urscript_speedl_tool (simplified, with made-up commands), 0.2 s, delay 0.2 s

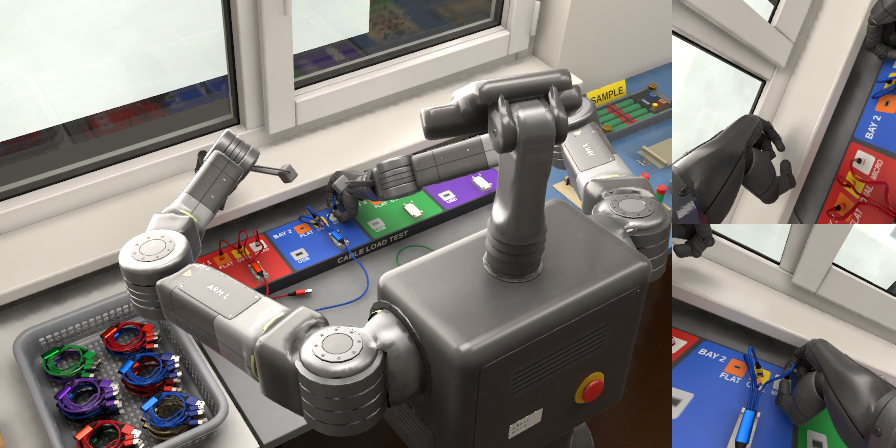R 2 1131 1294, -30 95 1, -41 -13 90, 0, tips 17 39 105, 19 53 107, 7 45 63, -10 43 56, -22 41 51. L -212 1042 1240, -30 95 5, 3 6 -100, 5, tips 17 -32 106, 18 -61 108, 7 -43 74, -10 -40 66, -21 -39 59. Base. Camera 1160, 0 67 75, 100 0 0

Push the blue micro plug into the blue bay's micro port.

right: speedl(in_tool([-0.005, -0.003, 0.016, 0.00, 0.00, 0.00]), a=5)
right: rq_move(254)
right: set_thumb([0.000, 0.000, 0.000])
right: set_index([0.001, -0.001, -0.006])
right: set_middle([0.000, 0.000, 0.000])
right: set_ring([0.000, 0.000, 0.000])
right: set_little([0.000, 0.000, 0.000])
left: speedl(in_tool([0.000, 0.000, 0.000, 0.00, 0.00, 0.00]), a=5)
left: rq_move(242)
left: set_thumb([0.000, 0.000, 0.000])
left: set_index([0.000, 0.000, 0.000])
left: set_middle([0.000, 0.000, 0.000])
left: set_ring([0.000, 0.000, 0.000])
left: set_little([0.000, 0.000, 0.000])
set_base([0.000, 0.000, 0.00])
